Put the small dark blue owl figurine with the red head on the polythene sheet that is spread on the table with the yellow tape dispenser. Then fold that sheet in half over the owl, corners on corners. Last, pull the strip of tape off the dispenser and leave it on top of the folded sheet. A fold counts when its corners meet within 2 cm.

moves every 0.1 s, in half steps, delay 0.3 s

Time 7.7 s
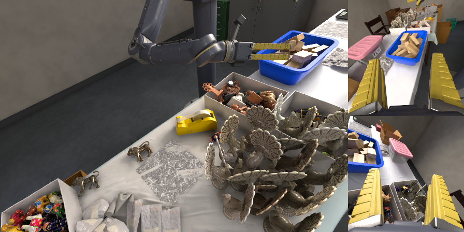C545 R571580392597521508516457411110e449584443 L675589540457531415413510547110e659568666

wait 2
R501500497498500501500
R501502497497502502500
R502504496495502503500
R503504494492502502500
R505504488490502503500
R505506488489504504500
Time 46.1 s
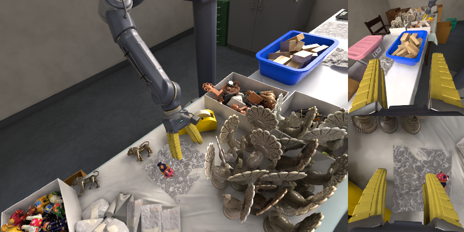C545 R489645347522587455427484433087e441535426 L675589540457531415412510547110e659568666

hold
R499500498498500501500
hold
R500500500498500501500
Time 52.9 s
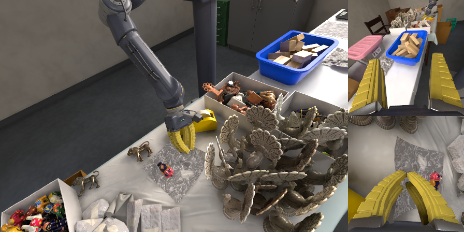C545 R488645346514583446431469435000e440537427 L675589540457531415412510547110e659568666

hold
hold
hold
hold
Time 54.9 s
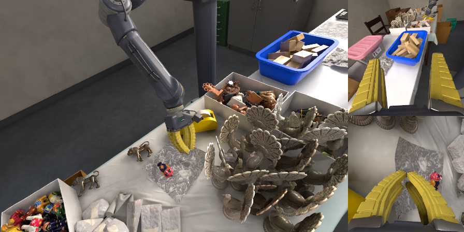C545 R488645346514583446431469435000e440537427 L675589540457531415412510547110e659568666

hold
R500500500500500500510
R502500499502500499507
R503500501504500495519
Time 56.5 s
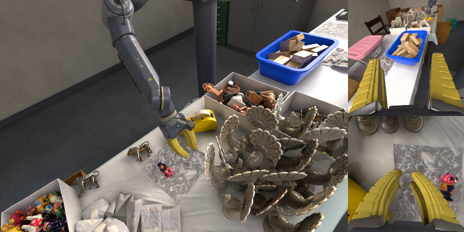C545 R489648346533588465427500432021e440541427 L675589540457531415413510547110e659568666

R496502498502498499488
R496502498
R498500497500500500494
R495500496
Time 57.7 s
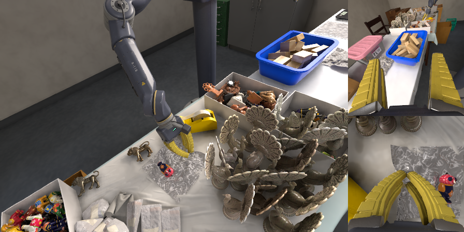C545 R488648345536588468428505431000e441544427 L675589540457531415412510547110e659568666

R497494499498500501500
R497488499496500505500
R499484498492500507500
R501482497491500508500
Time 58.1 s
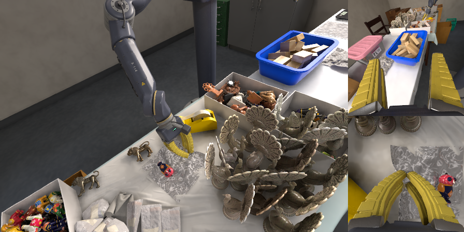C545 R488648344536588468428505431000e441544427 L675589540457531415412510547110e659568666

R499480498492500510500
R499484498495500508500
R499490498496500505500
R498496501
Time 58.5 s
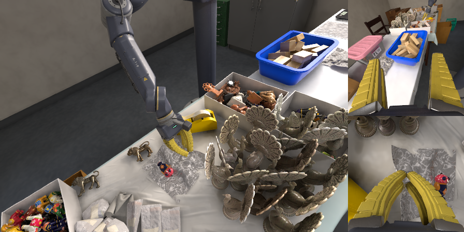C545 R488645344532587464428498431000e439540427 L675589540457531415412510547110e659568666

hold
R500500500
hold
hold
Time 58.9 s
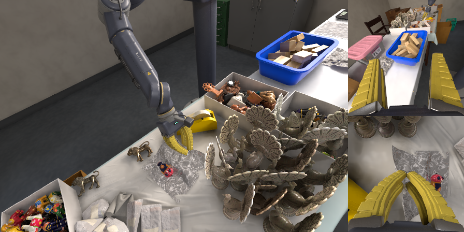C545 R487642344529587460428493431000e439536427 L675589540457531415413510547110e659568666

R499494498
R497488499
R496478498501500497500
R492468495500500496500
R488462488500502496500
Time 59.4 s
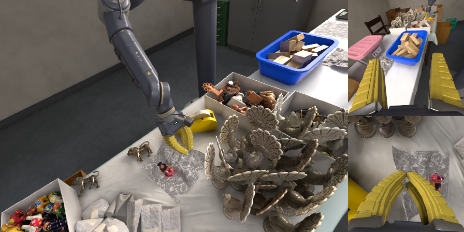C545 R487642344529587461428493431000e439536427 L675589540457531415412510547110e659568666

R484462484500502493500
R479468480502504492500
R473474474502504492500
R471480471500506493500
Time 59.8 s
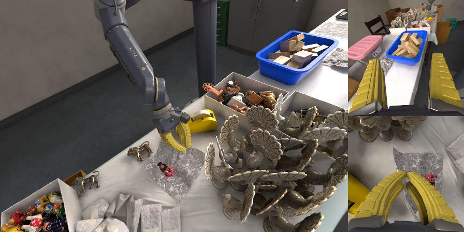C545 R485635342531586460427494432000e435534429 L675589540457531415413510547110e659568666

R468486470500506493500
R467492468500508493500
R469498467499508491500
R470506469499508494500
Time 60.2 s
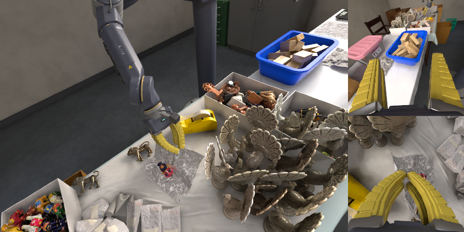C545 R480629337535585460425500434000e434534430 L675589540457531415412510547110e659568666

R468510470500510496500
R471514471500510496500
R469516472498510497500
R473518474498508497500
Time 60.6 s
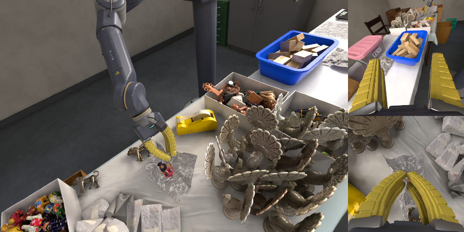C545 R473629330537583458421504438000e436538429 L675589540457531415412510547110e659568666

R477518477496508498500
R484514484497506499500
R489508490499504498500
R496504493
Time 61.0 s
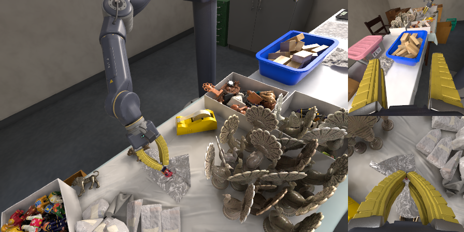C545 R467632324537582456418507444000e441544427 L675589540457531415412510547110e659568666

hold
R500500500
hold
hold
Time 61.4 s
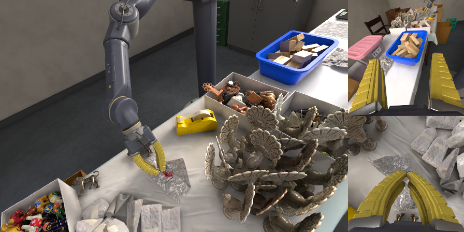C545 R465634322537581454416507446000e445548426 L675589540457531415412510547110e659568666

hold
hold
R496500498497504499500
R493502492494508497500
R487504487490516494500
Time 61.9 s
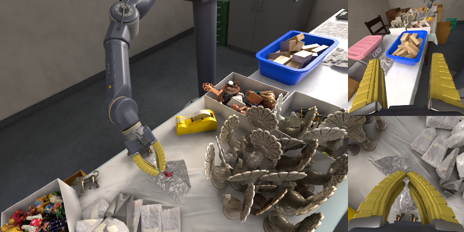C545 R465634322537581454416507446000e445548426 L675589540457531415412510547110e659568666

R485504483484522493500
R483510482483522491500
R484514484486522492500
R487518487490520494500
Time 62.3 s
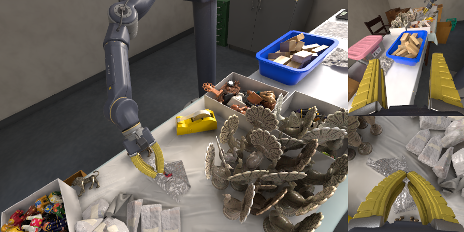C545 R463635319534577446412507453000e443549427 L675589540457531415412510547110e659568666

R490518492492516495500
R492514495495510496500
R495510496496506498500
hold
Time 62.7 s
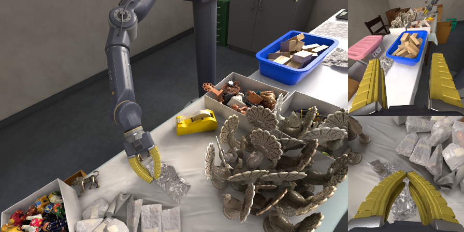C545 R460638316529570434406508467000e441552429 L675589540457531415412510547110e659568666

R500502500
hold
hold
hold
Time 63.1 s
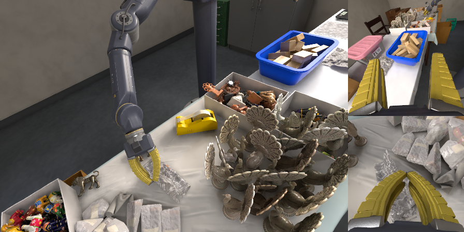C545 R459639316528568432405509470000e442555430 L675589540457531415412510547110e659568666

R497500499501500502510
R495500499501500502515
R494502497
R489502497501500502528
R486502496502500503500
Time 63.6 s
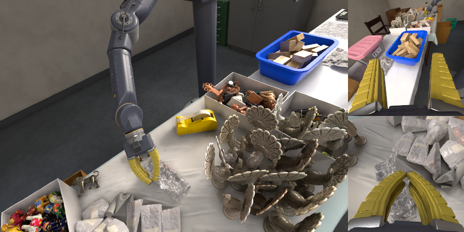C545 R459639316527568432405508470000e442555430 L675589540457531415412510547110e659568666

R485502495500500504523
R487504494500500504500
R485502495500500504512
R486502496502500503500
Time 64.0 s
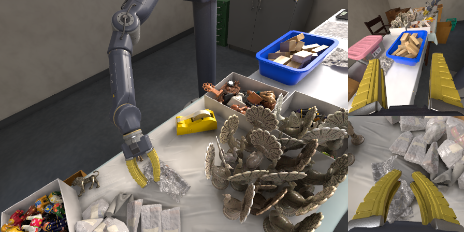C545 R456640315526569433405507470029e443556430 L675589540457531415412510547110e659568666

R488502495502500503504
R492502495
R494500497
hold
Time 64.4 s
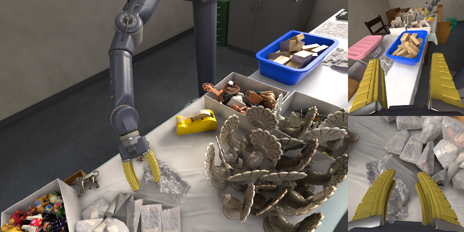C545 R453640314524570433405505470052e446557429 L675589540457531415413510547110e659568666

hold
hold
hold
hold
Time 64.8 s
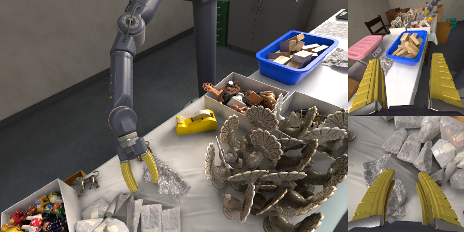C545 R452641313524571433405504470056e447558428 L675589540457531415412510547110e659568666

hold
hold
hold
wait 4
R499498503
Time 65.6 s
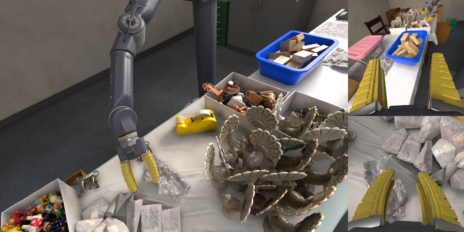C545 R452641313524571433405504470056e447558428 L675589540457531415412510547110e659568666

R499494505
R497486506
R496480509
R496476514
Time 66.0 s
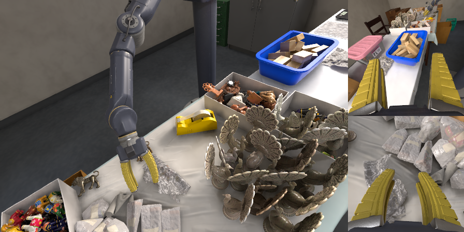C545 R452640314524571433405504470056e447558429 L675589540457531415412510547110e659568666

R494470517
R493458520500500500500
R492448521
R492446521
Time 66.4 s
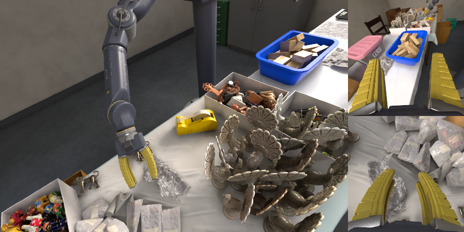C545 R451636316523571433405504470056e440552430 L675589540457531415412510547110e659568666

R494452522
R496464516
R497478511e487472505
R499490505
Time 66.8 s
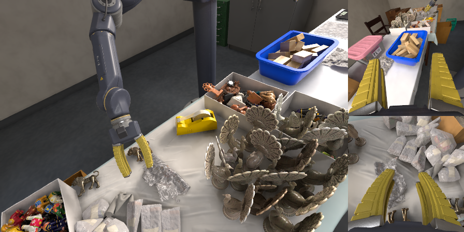C545 R449625321523570433405503470056e430539433 L675589540457531415412510547110e659568666

hold
R500500500
hold
hold
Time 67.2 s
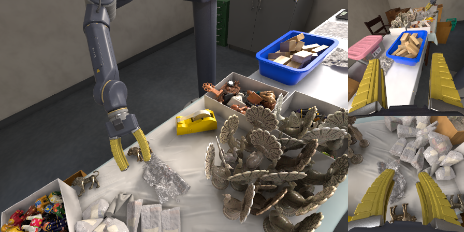C545 R449621323523571433405503470056e426533435 L675589540457531415412510547110e659568666

hold
hold
hold
hold
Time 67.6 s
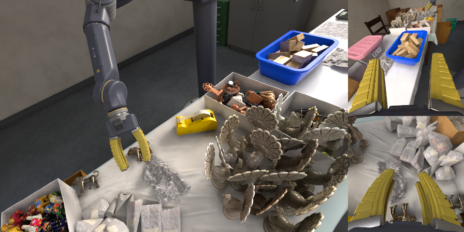C545 R449621323524571433405503470056e426533435 L675589540457531415413510547110e659568666

hold
R504504500501506502503
R506506499501510502500
R506502499
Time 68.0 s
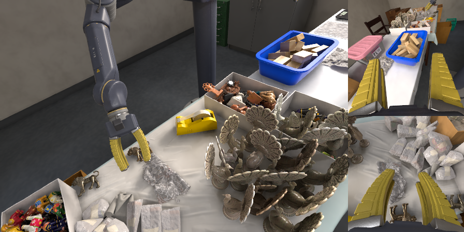C545 R449621323524571433405503470056e426533435 L675589540457531415412510547110e659568666

Re496506505
hold
Re492512507
hold
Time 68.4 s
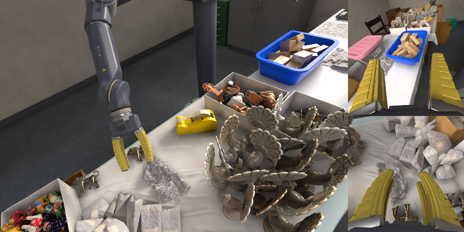C545 R450621322520571432403503474060e428531433 L675589540457531415412510547110e659568666

Re492514507
R502498499499500498497
Re492514507
R502500499500500500497
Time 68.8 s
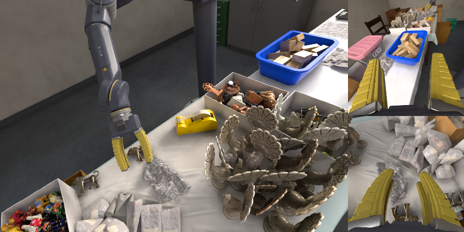C545 R450622323520571433403503474060e427533434 L675589540457531415413510547110e659568666

Re494512506
R502498499
Re493514509
hold
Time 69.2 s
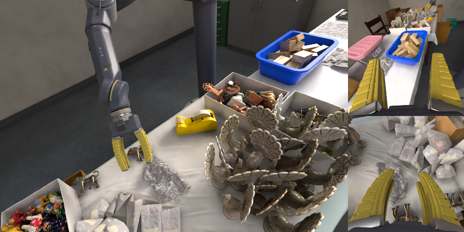C545 R450622323520571433403503474057e425536436 L675589540457531415412510547110e659568666

Re495514508
hold
Re495516508
R500500500500500500508
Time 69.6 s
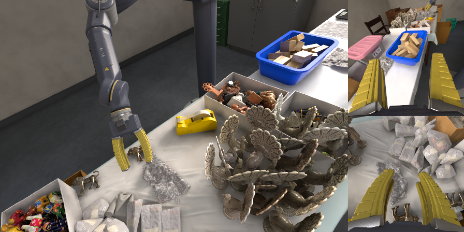C545 R450622323520571433403503474057e424538437 L675589540457531415413510547110e659568666

R504506502502506499500e499516505
R512510500503516501500e504514500
R516516500501524502517e512510493
R520514495501530502500e518510487
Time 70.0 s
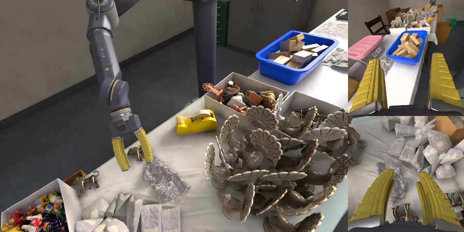C545 R450622323520571433403503475057e424541438 L675589540457531415412510547110e659568666

R524518497504534502507e526518485
R524520497504538502500
R520518498502538503507
R517518497502538503500
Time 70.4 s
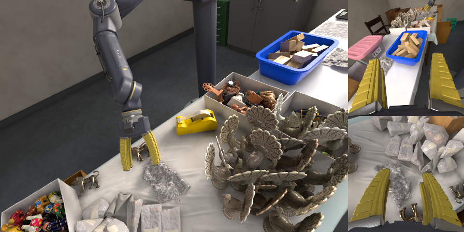C545 R454625322507573432400503493078e426544437 L675589540457531415413510547110e659568666

R517520497501538502507
R512522497501538502500
R508522498501538502505
R505522497501538502500
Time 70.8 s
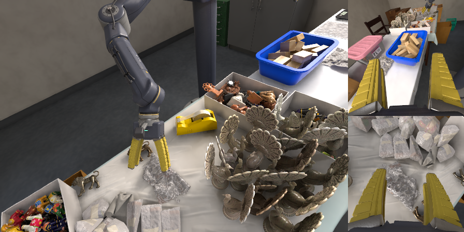C545 R458629322486574434402501522093e433550434 L675589540457531415413510547110e659568666

R503522498501536502506e558520477
R501522497501536502500e562512475
R501518497500534500500e564508474
R502514499498526501500e552504481
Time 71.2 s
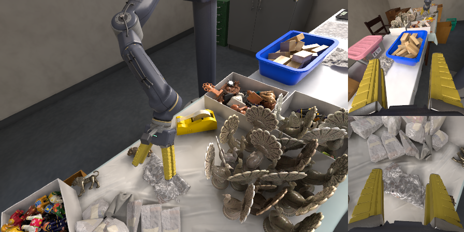C545 R460634322468575442412500548105e444556429 L675589540457531415413510547110e659568666

R500508500499516503500e534502487
R500504500501508502500
hold
hold
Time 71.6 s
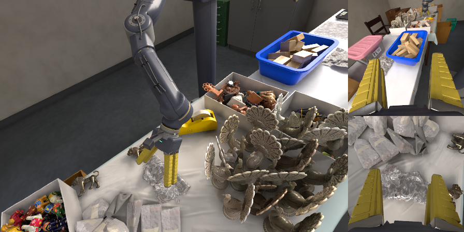C545 R460638321456574449425500566109e456558425 L675589540457531415413510547110e659568666

R501502497502498503500
R500504496506498506500
R498506492513498513500e551500484
R494508490518496519500e578502479
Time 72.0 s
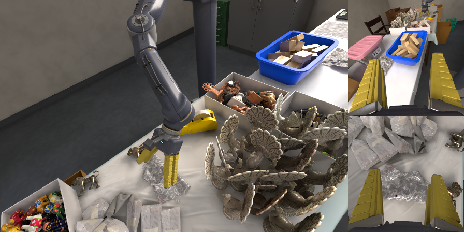C545 R460638321454574451426499568109e459558424 L675589540457531415413510547110e659568666

R498514489516496519500e590514484
R498518492510498513500e586522493
R500518496506498506500
R502516499
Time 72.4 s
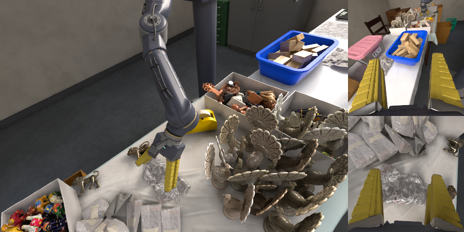C545 R459640319448574457425485565109e469559421 L675589540457531415412510547110e659568666

R501514502
R500508500
R503504501
R502500503
